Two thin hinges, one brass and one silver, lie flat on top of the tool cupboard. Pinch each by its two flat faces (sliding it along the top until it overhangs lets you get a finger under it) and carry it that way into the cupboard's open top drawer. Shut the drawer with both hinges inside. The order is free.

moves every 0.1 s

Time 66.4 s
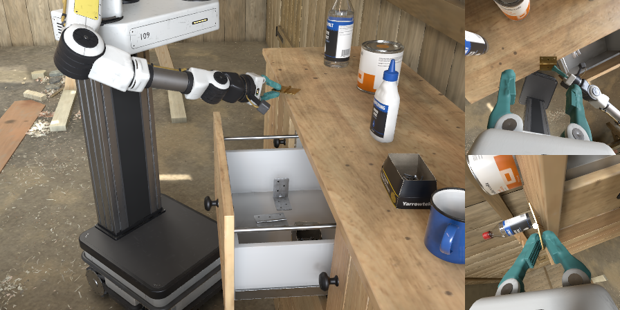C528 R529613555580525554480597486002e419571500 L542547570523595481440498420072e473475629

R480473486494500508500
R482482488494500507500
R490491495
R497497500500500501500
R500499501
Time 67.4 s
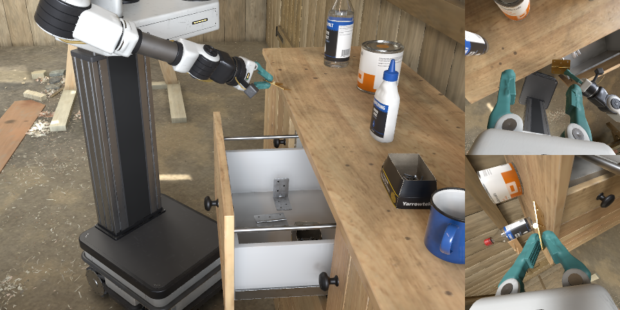C528 R522605543578543545464591478002e417547494 L542546570523595481440498420072e473475629

R494490439487515514500
R493490437487515515500
R493490436487515515500
R492491436487515516500
R495498440487516516500
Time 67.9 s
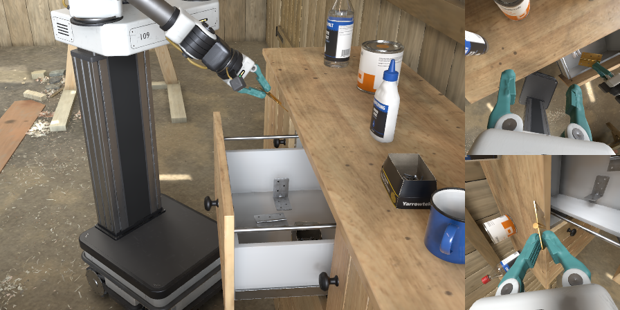C528 R518601514572567517437573474002e421515500 L542547569523595481440498420072e473475629

R499511446487516517500
R504528455487515517500
R507542462487515518500
R509551467487515519500
R509554469487515519500
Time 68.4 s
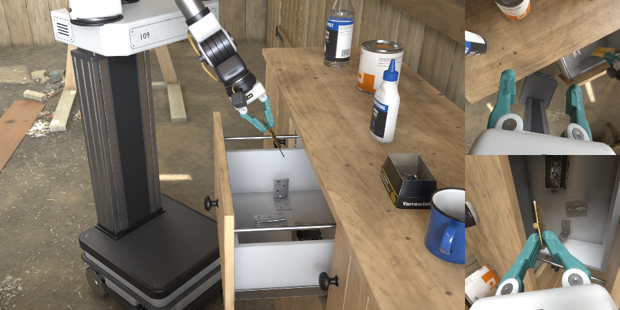C528 R518613494553584490416550480002e449508514 L542546569523595481440498420072e473475629

R509553471487515518500
R508553472486514517500
R508552477483512513500
R506555485481509507500
R503554494483505502500
